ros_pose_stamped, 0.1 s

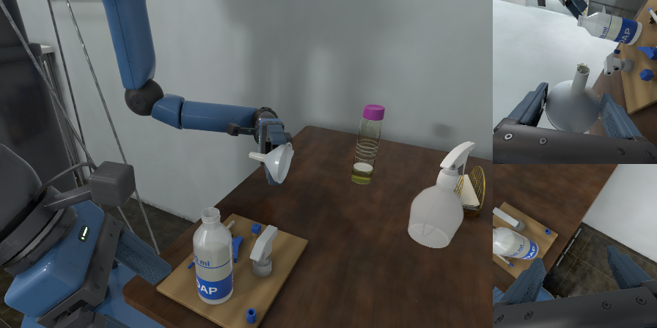R 535 -224 166, 44 37 -82, 65 -76 2, 94. L 493 160 148, 54 -84 1, -1 -2 -100, 79. Base. Camera 721 -364 444, -44 77 -47, 87 49 0
right_pose: {position: {x: 0.5347, y: -0.2242, z: 0.1657}, orientation: {x: -0.892, y: -0.335, z: -0.286, w: 0.099}}
right_gripper: {position: 0.0938}
left_pose: {position: {x: 0.4934, y: 0.1600, z: 0.1484}, orientation: {x: -0.207, y: 0.671, z: -0.685, w: 0.195}}
left_gripper: {position: 0.0791}
base: {forward: 0.0000, left: 0.0000, turn_left: 0.000}

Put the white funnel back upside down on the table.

right_pose: {position: {x: 0.5348, y: -0.2242, z: 0.1657}, orientation: {x: -0.892, y: -0.335, z: -0.286, w: 0.099}}
left_pose: {position: {x: 0.4934, y: 0.1874, z: 0.1370}, orientation: {x: -0.306, y: 0.660, z: -0.673, w: 0.135}}
left_gripper: {position: 0.0765}
base: {forward: -0.0001, left: -0.0002, turn_left: 0.000}
